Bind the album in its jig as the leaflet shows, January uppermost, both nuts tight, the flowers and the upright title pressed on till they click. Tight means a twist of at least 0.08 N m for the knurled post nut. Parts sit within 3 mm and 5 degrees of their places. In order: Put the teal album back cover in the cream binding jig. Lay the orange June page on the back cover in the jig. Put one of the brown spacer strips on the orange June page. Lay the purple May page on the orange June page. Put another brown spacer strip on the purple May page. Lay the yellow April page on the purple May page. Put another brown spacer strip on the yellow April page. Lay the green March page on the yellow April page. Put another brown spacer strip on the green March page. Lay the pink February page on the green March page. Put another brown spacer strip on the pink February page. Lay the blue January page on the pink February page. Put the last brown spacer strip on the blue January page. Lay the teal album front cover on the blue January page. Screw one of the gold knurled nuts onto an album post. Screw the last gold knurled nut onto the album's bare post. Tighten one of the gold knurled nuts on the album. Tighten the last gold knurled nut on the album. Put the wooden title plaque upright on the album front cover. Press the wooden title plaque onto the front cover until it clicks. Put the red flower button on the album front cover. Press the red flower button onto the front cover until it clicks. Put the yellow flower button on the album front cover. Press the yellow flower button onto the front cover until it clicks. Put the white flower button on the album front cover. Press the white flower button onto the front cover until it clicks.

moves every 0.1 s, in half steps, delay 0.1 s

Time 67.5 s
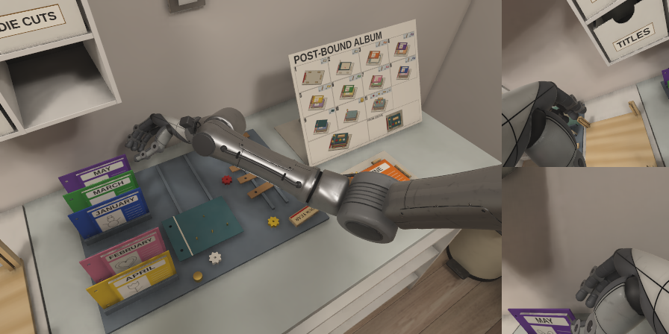C548 R434645394423552463451490586024t515530634i525571636m506571635r488571631e558625340 L404578282500600500581500441103t509510633i525388635m507387635r489387631e430553180

R477516485498500500500
R477514485
R477514485
R479514485
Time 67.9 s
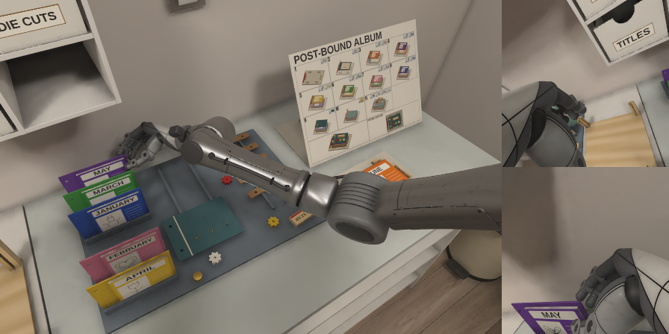C548 R428649391423552462451490586024t515530634i525571636m506571635r488571631e553624338 L404578282500600500581500441103t509510633i525388635m507387635r489387631e430553180

R483510489
R492506492
hold
R502498498
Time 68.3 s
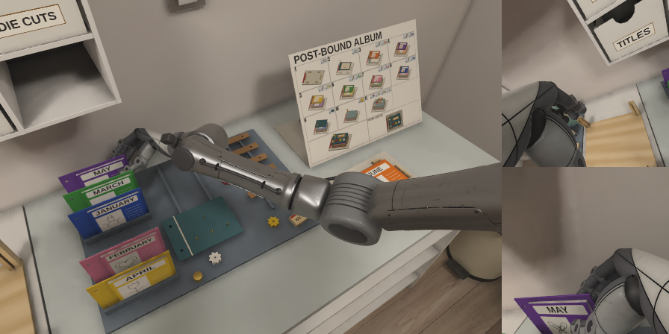C548 R425652389423552462451490586024t515530634i525571636m506571635r488571631e549622337 L404578282500600500581500441103t509510633i525388635m507387635r489387631e430553180

hold
Rt500501500i500497500m500498500r500498500
Rt501504500i500494500m500495500r500495500
Ri500494500m500495500
Rt501504501i500493500m500494500r500495500
